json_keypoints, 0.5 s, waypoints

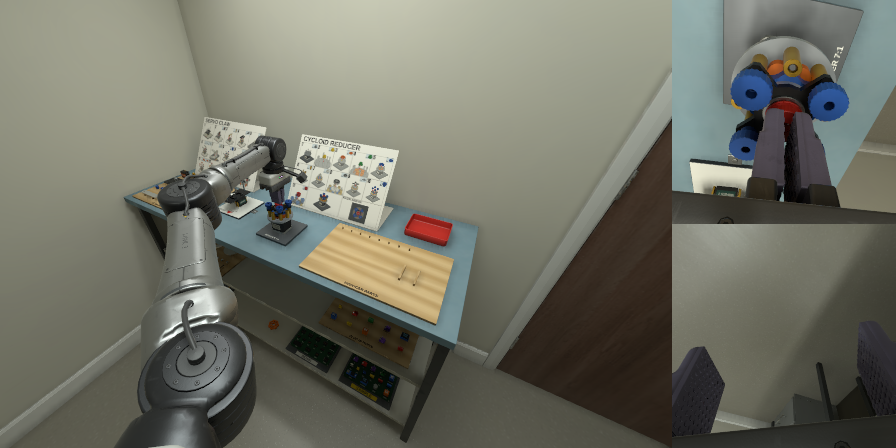R 377 -427 292, 0 0 -100, 0 -100 0, 94. L 52 883 141, 0 0 -100, -58 -81 0, 5. Base. Head 84 35. Camera 169 88 579, 9 82 -57, 99 -10 0
{"right": {"points": [377.3, -426.9, 411.9, 377.3, -369.9, 292.0, 377.3, -483.9, 291.9]}, "left": {"points": [52.2, 883.1, 261.3, 44.6, 872.5, 141.3, 59.4, 893.2, 141.3]}, "base": [0.0, 0.0, 0.000], "head": [1.466, 0.610]}

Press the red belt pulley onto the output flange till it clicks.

{"left": {"points": [52.6, 883.2, 254.3, 46.2, 874.7, 134.4, 57.9, 891.0, 134.3]}, "base": [-0.1, 0.0, 0.000]}
